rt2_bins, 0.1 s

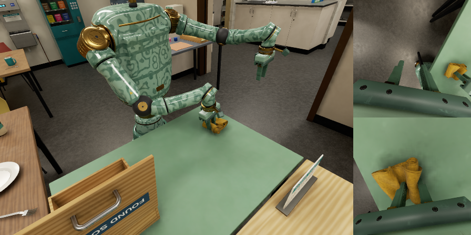R 438 46 22, 4 17 -98, -17 -97 -18, 27. L 562 325 213, 0 1 -100, -15 -99 -1, 40. Base. Camera 804 -644 645, -53 61 -59, 79 61 -7

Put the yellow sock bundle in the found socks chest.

0 128 130 128 128 128 128 215 128 128 128 128 128 128 162 128 128 128
